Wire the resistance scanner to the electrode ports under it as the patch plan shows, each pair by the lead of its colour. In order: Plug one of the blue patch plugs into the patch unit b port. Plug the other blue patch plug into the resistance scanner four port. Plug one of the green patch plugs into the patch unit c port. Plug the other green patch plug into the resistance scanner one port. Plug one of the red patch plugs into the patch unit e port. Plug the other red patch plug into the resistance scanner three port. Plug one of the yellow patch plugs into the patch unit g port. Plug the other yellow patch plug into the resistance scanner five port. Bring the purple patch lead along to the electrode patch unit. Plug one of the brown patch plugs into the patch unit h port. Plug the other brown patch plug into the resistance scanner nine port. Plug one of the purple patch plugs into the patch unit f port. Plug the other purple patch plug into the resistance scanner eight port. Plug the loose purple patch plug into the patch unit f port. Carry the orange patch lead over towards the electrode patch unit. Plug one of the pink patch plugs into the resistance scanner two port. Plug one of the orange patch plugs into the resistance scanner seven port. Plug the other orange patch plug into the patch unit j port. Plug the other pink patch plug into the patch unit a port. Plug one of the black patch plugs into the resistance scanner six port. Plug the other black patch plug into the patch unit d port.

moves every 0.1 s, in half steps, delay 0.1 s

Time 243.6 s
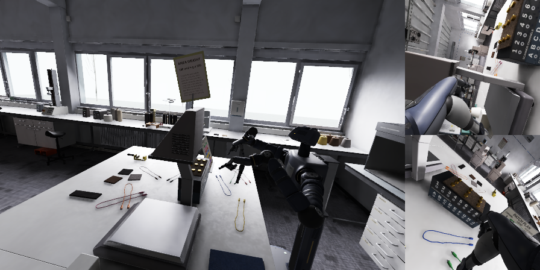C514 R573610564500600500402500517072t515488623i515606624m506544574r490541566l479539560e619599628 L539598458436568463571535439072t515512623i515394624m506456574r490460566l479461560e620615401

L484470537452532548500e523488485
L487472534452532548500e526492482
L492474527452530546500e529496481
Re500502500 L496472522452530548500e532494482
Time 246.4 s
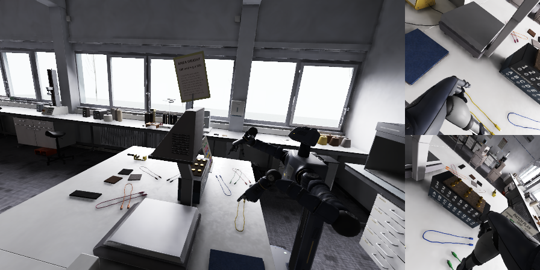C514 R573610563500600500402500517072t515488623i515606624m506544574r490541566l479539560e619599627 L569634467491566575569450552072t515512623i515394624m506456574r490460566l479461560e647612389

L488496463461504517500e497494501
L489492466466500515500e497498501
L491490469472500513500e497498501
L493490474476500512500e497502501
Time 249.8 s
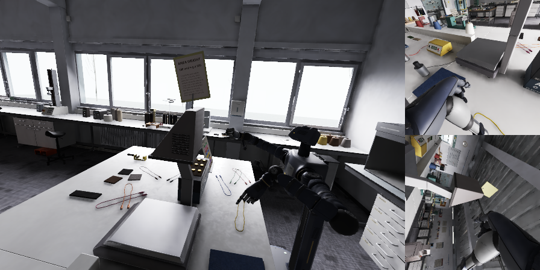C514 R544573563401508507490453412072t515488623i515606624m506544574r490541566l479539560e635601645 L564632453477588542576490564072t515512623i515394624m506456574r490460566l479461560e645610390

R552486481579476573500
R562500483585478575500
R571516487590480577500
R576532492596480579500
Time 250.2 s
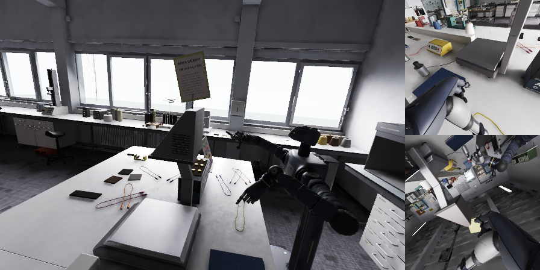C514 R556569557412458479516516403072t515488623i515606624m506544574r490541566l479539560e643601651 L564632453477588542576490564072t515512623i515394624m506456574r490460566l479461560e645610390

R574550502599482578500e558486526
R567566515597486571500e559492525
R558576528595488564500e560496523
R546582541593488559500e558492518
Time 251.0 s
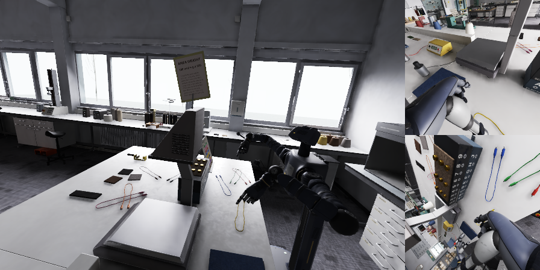C514 R582602569466490406463593504072t515488623i515606624m506544574r490541566l479539560e669599660 L564632453477588542576490564072t515512623i515394624m506456574r490460566l479461560e645610390

R518572594581494524500
R517564596576496518500
R516556598572498514500
R516544598567500510500
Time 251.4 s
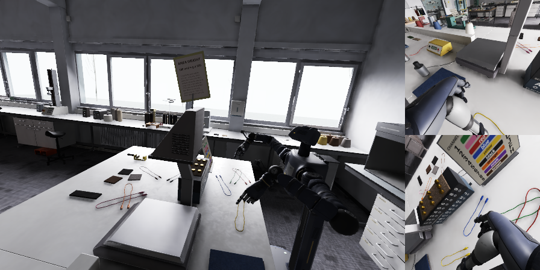C514 R586619590468540414447568551072t515488623i515606624m506544574r490541566l479539560e679601662 L564632453477588542576490564072t515512623i515394624m506456574r490460566l479461560e645610390

R518536593559502508500e536510501
R519528586554504504500
R519522580549504501500
R517516573541504499500
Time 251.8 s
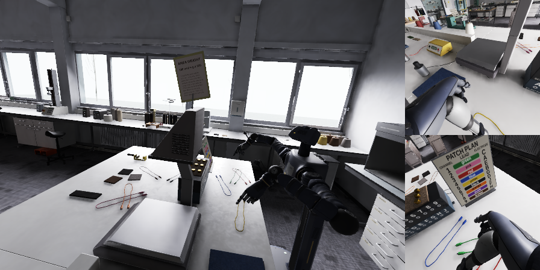C514 R590628612464571439445537575072t515488623i515606624m506544574r490541566l479539560e687605663 L564632453477588542576490564072t515512623i515394624m506456574r490460566l479461560e645610390

R516512564535504498500
R514508553530506499500
R514506542526506499500
R513504533520504499500
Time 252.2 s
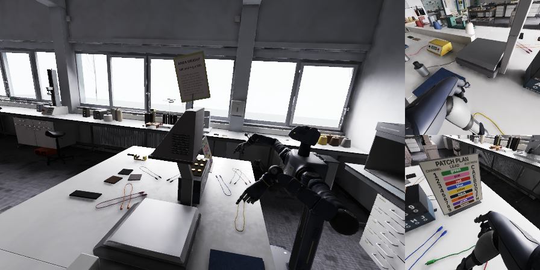C514 R594631626463584460448517584072t515488623i515606624m506544574r490541566l479539560e692608663 L564632453477588542576490564072t515512623i515394624m506456574r490460566l479461560e645610390

R508502524513502499500
R505500515507502498500
hold
hold
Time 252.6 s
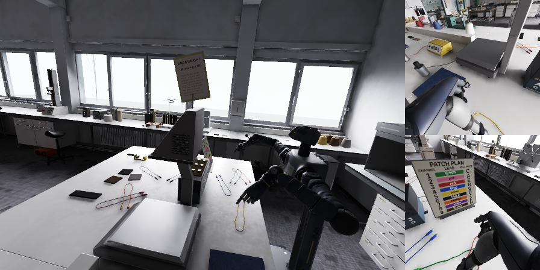C514 R595632631464588469450510586072t515488623i515606624m506544574r490541566l479539560e694609663 L564632453477588542576490564072t515512623i515394624m506456574r490460566l479461560e645610390

R500500500t500502500i500499500 Lt500498500i500501500
Rt500510501i500491501 Lt500490502i500509502
Rt500513501i500488501 Lt500487501i500512501
Rt500513499i500484495 Lt500487499i500515496
Rt500512493i500486489 Lt500489494i500512492
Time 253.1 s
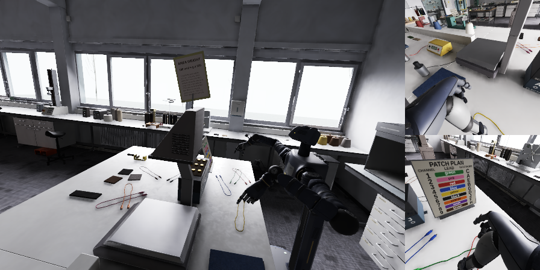C514 R595632631464588469450510586058t515497624i515597625m506544574r490541566l479539560e694609663 L564632453477588542576490564059t515504625i515403625m506456574r490460566l479461560e645610390

Rt500513485i500486484 Lt500489487i501514483
Rt501511485i501489488 Lt501489484i501511486
Rt501511489i501490494 Lt501489488i501510492
Rt501512495i501491498 Lt501487494i501510498
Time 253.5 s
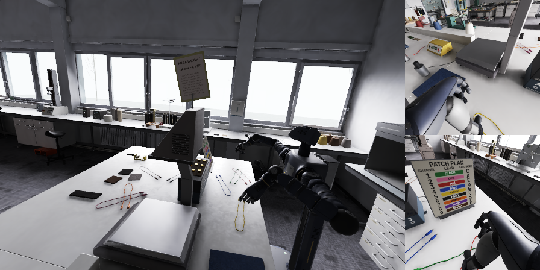C514 R595632631464588468450510586031t516514611i516577609m506544574r490541566l479539560e694609663 L564632453477588542576490564033t516488613i516423609m506456574r490460566l479461560e645610390

Rt501514498i501491499 Li501512500
Rt501506498i501495498m500500499r500500499l500500499 Lt501490499i500505500
Rt500498500i500496500m501500500r500499500 Li501505500
Rt500503501i500496501m500500501 Lt500495500
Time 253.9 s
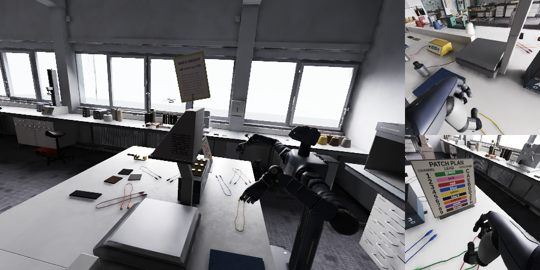C514 R595632631464588468450510586012t517528606i517567607m506543574r490541566l479539560e694609663 L564632453477588542576490564014t517474607i517434608m506457574r490460566l479461560e645610390

Rt500501500i501495499m500500499r500500499 Lt499503500i500502499
Rt500499500i500499500m500500501r500501500 Lt500498498i501508497m500500498r500499498l500500498
Rt500502499i500499500l500500501 Lt501499500i500501500m500500501r500499500l500500499
Rt501508497i501493497m500500499r500500499l500500499 Lt501498500m500500501
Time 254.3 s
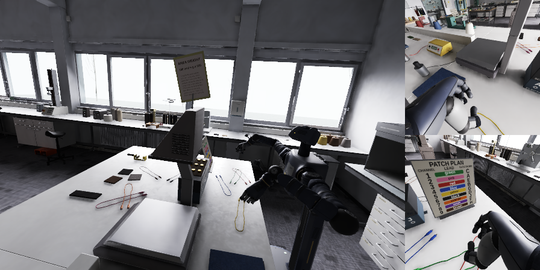C514 R595632631463588468450510586010t517528606i518563607m506543573r490540566l479539559e694609663 L564632453477588542576490564010t517472606i518438607m506457573r490460566l479461559e645610390

Rt501504500i500499500m500501500r499500500l500500501 Lr500500501l500500501
Rt501504499i501495499m500500499r500500499l500500499 Lt500499500
Rt500498502i499504502m500500501r500500501l500500501
hold
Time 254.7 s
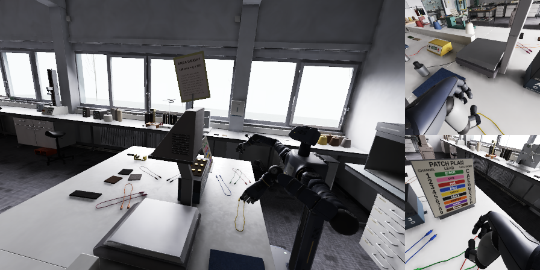C514 R595632631463588468450510586004t518533605i518560607m506544573r490540565l478539559e694609663 L564632453477588542576490564007t518469606i518438608m506457574r490460566l479461559e645610390

hold
hold
hold
E488494
E462482
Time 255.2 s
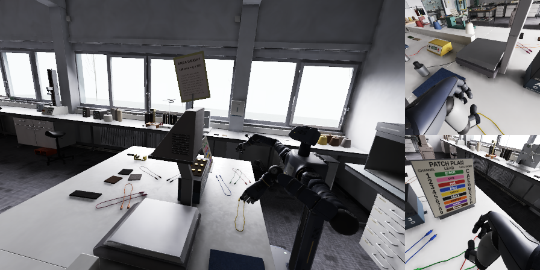C514 R595632631463588468450510586007t518531607i518563608m506543574r490540566l478539560e694609663 L564632453477588542576490564006t518468606i518438608m506457574r490460566l479461560e645610390

E429467
E406455
E400453
E416460
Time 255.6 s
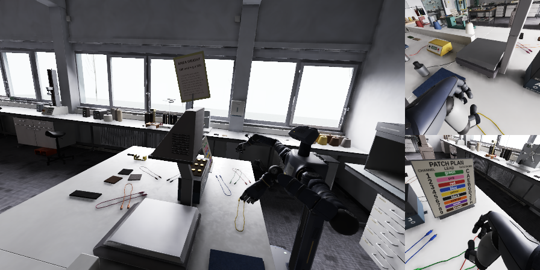C514 R595632631463588468450510586007t518531607i518563608m506543574r490540566l478539560e694609663 L564632453477588542576490564006t518468606i518438608m506457574r490460566l479461560e645610390

E447475
hold
hold
hold
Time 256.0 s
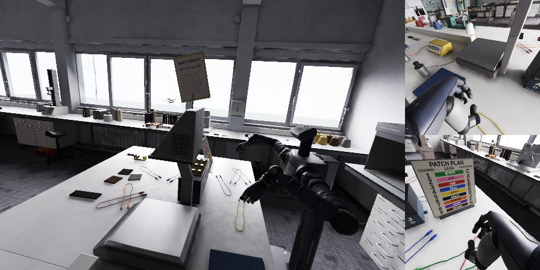C514 R595632631463588468450510586007t518531607i518563608m506543574r490540566l478539560e694609663 L564632453477588542576490564006t518468606i518438608m506457574r490460566l479461560e645610390

hold
hold
hold
L500506522496506503500
L499514551495510507500
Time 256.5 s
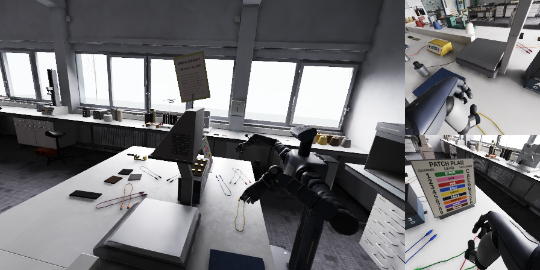C514 R595632631463588468450510586007t518531607i518563608m506543574r490540566l478539560e694609663 L564632454477588542576490564006t518468606i518438608m506457574r490460566l479461560e645610390

L496522582494514509500
L496526604492518512500
L496528614494516509500
L496526616497512505500
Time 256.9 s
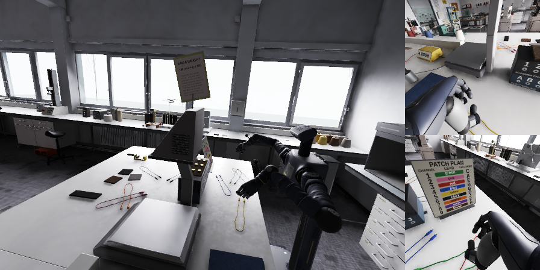C514 R595632631463588469450510586007t518531607i518563608m506543574r490540566l478539560e694609663 L564637473475588540584499555006t518468606i518438608m506457574r490460566l479461560e633612394

L496524614498510500500e391516574
L496524614500508500500e399510583
L496522614500506500500e405516592
L496522614500508500500e416520598
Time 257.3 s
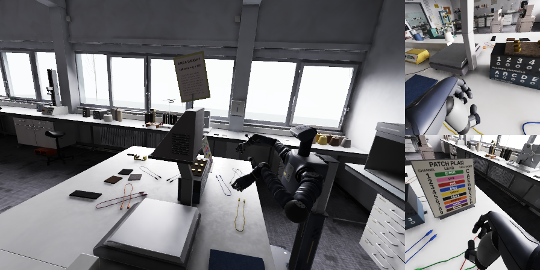C514 R595632631464588469450510586007t518531607i518563608m506543574r490540566l478539560e694609663 L563642498477588541587500549006t518468606i518438608m506457574r490460566l479461560e610616410

L496522614500508500500e427516602
L496522614500508502500
L496524614500508502500
L496522612500508500500
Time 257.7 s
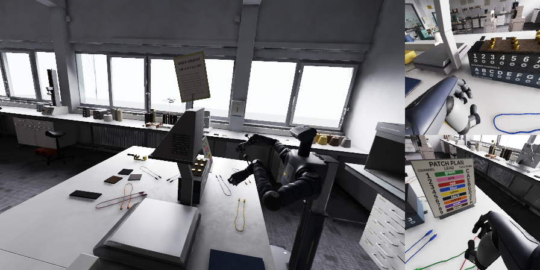C514 R595632631464588469450510586007t518531607i518563608m506543574r490540566l478539560e694610663 L562647523479589542590501543006t518468606i518438608m506457574r490460566l479461560e593620432

L498522612502506500500
L498522614502506500500
L496524614500508500500
L496522613500508502500
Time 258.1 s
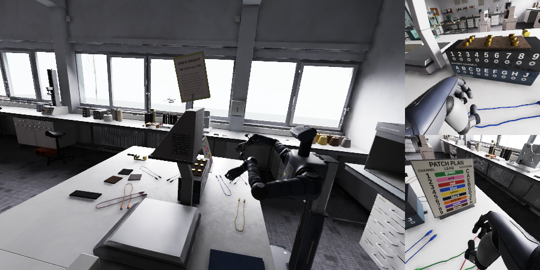C514 R595632631463588469450510586007t518531607i518563608m506543574r490540566l478539560e694609663 L561653548482589543592500539006t518468606i518438608m506457574r490460566l479461560e585622455

L496524612500508502500e497492596
L496524613502508500500e501482599
L495528611502510500500e509494594
L495536609500512502500e516512593
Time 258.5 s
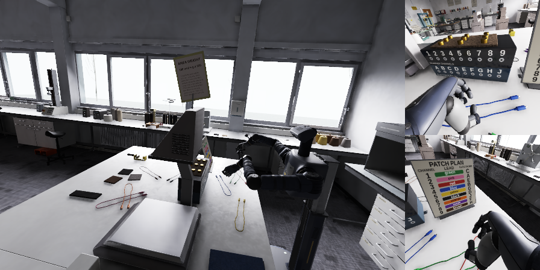C514 R596632631464588468450510586007t518531607i518563608m506543574r490540566l478539560e694609663 L561658573485589544594500533007t518468606i518438608m506457574r490460566l479461560e584621478

L496548602500514502500e523522583
L496558594502516500500
L495550574502514500500
L497538551502512500500
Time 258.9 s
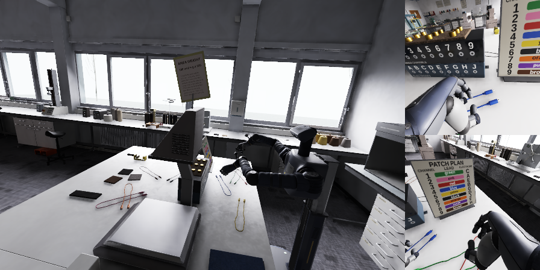C514 R595632631464588468450510586007t518531607i518563608m506543574r490540566l478539560e694609663 L560669595489589545597500523007t518468606i518438608m506457574r490460566l479461560e589625497

L498520525
hold
L497500496
hold
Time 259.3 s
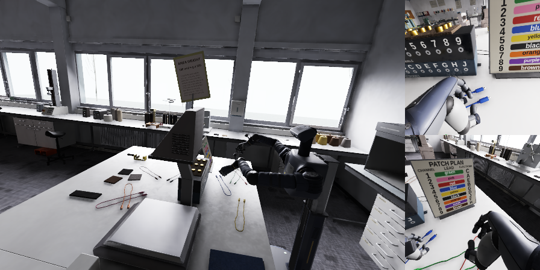C514 R595632631464588468450510586007t518531607i518563608m506543574r490540566l478539560e694609663 L560672600491588546598500519007t518468606i518438608m506457574r490460566l479461560e591627502

hold
hold
L492518499t500503500i500497500
L485538497
L483544497500502500500i499498500
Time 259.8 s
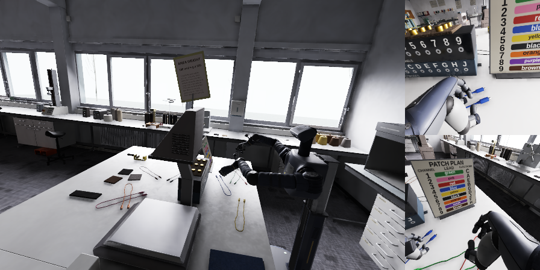C514 R596632631463588468450510586007t518531607i518563608m506543574r490540566l478539560e694609663 L559674600491588546598500519007t518469606i518437608m506457574r490460566l479461560e592628502

L481542497i499499500
L486536502
L496528511
L499518518
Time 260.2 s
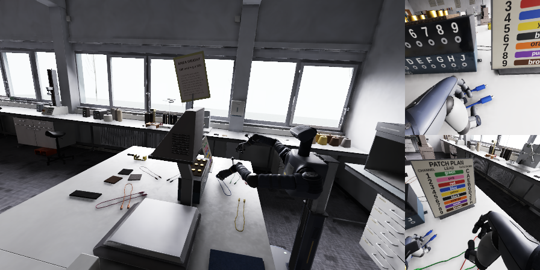C514 R595632631464588468450510586007t518531607i518563608m506543574r490540566l478539560e694609663 L555683600492588546598500518011t518471606i517435608m506457574r490460566l479461560e593632502

L498508523
L496504521
L496504521
L497504515
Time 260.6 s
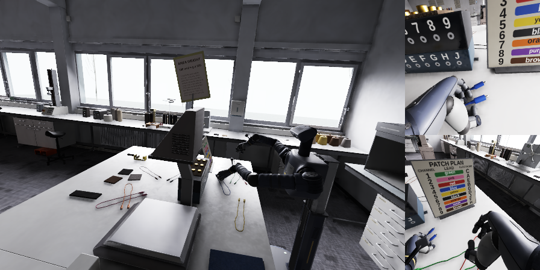C514 R596632631463588468450510586007t518531607i518563608m506543574r490540566l478539560e694609663 L555685605491588546598500518011t518471606i517434607m506457574r490460566l479461560e595633507

L499504508
Lt499501501
L500504502500500500500i500500501
hold
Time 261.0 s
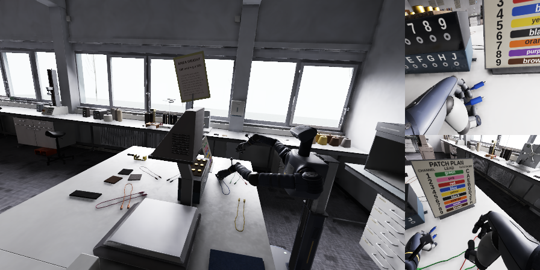C514 R596632631463588468450510586007t518531607i518563608m506543574r490540566l478539560e694609663 L554685606491588546598500518011t518471606i517434607m506457574r490460566l479461560e597633510

hold
hold
hold
L500504500t500497501i500504500
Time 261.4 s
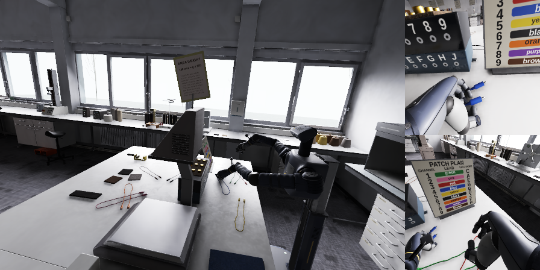C514 R596632631463588468450510586007t518531607i518563608m506543574r490540566l478539560e694609663 L554685606491588546598500518011t517471606i518434608m506457574r490460566l479461560e597632510

L502502500t500496501i500505500
Lt500496500
Lt500497500i501505500
Li501505500
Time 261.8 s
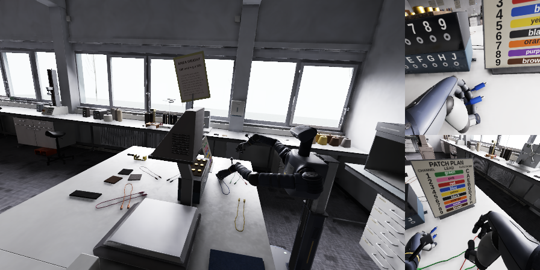C514 R596632631463588468450510586007t518531607i518563608m506543574r490540566l478539560e694609663 L555685607491588546598500518005t518468606i518438608m506457574r490460566l479461560e597632510

L500502498t500498500i501505500
Lt500498500i500501500
L500500500t500498499i500504498m500500499r500500499
L500492500t500495497i501508496m500500497r500500497l500500498
